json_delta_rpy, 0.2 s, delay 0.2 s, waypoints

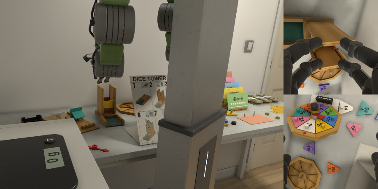R 174 -531 313, 9 -32 -94, -97 18 -16, 126, tips 18 -74 147, 18 74 147, -18 74 147, -18 -74 147. L 443 -93 217, 31 -22 -93, 88 -32 36, 24, tips 19 20 147, 18 -20 147, -18 -20 147, -18 20 146. Base. Camera -417 687 460, 59 -77 -26, -78 -62 6

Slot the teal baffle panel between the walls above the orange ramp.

{"right": {"position": {"x": -0.3, "y": 0.9, "z": 0.5}, "rotation": {"roll": -0.1, "pitch": 0.0, "yaw": 0.0}, "index": {"index_x": 0.0, "index_y": -0.1, "index_z": 0.0}, "middle": {"middle_x": 0.0, "middle_y": -0.1, "middle_z": 0.0}}, "left": {"position": {"x": 30.0, "y": 74.8, "z": -50.0}, "rotation": {"roll": 1.2, "pitch": 2.9, "yaw": 8.7}, "index": {"index_x": 0.0, "index_y": -0.1, "index_z": 0.0}, "middle": {"middle_x": 0.0, "middle_y": -0.1, "middle_z": -0.1}, "ring": {"ring_x": 0.0, "ring_y": 0.1, "ring_z": 0.0}}, "base": {"forward": 0.2, "left": 0.2, "turn_left": 0.0}}
